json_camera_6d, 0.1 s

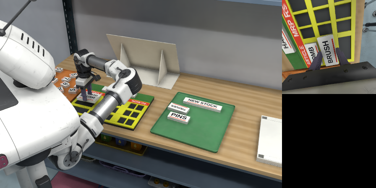R -279 9 1553, 1 84 55, -33 52 -79, 45. Base. Camera 1801, -1 -84 -55
{"arm": {"position": [-0.279, 0.009, 1.553], "rotation": [0.944, 0.172, -0.280, -0.329, 0.522, -0.787], "gripper": 0.045}, "base": [0.000, 0.000, 0.000]}

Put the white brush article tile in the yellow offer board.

{"arm": {"position": [-0.294, 0.010, 1.561], "rotation": [0.932, 0.194, -0.305, -0.362, 0.522, -0.773], "gripper": 0.035}, "base": [0.000, 0.000, 0.000]}
